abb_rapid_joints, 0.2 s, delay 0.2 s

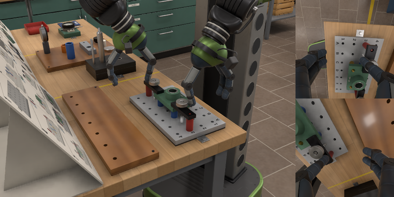R joints -26 12 79 38 -105 73, 441 26 85, 0 0 -100, 75 -66 0, 75, tips 0 -44 146, 12 48 147, -12 48 147. L joints 11 -19 111 23 -59 142, 397 246 83, 0 1 -100, 94 -35 -1, 73, tips 0 42 145, 12 -48 147, -12 -48 147. Torso joints 816. Base. Camera 1002 628 468, -63 -61 -48, -68 73 -3
T_ROB_R: MoveAbsJ [-25.9,12.4,78.7,37.7,-105.4,72.6], vmax, fine, tool0;
T_ROB_R: g_MoveTo 74.9;
T_ROB_R: Set_thumb [0.0,-44.2,145.5];
T_ROB_R: Set_index [11.5,47.8,146.9];
T_ROB_R: Set_middle [-11.5,47.8,146.7];
T_ROB_L: MoveAbsJ [11.0,-19.1,111.3,22.8,-59.0,142.3], vmax, fine, tool0;
T_ROB_L: g_MoveTo 72.9;
T_ROB_L: Set_thumb [0.0,42.1,145.2];
T_ROB_L: Set_index [11.5,-48.0,146.8];
T_ROB_L: Set_middle [-11.5,-47.8,146.6];
Set_torso [815.9];
Set_base [0.0,0.0,0.0];

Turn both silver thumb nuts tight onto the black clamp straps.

T_ROB_R: MoveAbsJ [-28.8,11.3,80.0,38.5,-103.9,74.9], vmax, fine, tool0;
T_ROB_R: g_MoveTo 93.3;
T_ROB_R: Set_thumb [0.0,-61.3,144.3];
T_ROB_R: Set_index [11.5,47.5,146.7];
T_ROB_R: Set_middle [-11.5,48.5,146.2];
T_ROB_L: MoveAbsJ [8.0,-16.0,109.0,20.8,-58.4,145.9], vmax, fine, tool0;
T_ROB_L: g_MoveTo 94.4;
T_ROB_L: Set_thumb [0.0,63.8,143.1];
T_ROB_L: Set_index [11.5,-48.4,146.8];
T_ROB_L: Set_middle [-11.5,-48.5,146.4];
Set_base [-0.1,0.0,0.0];
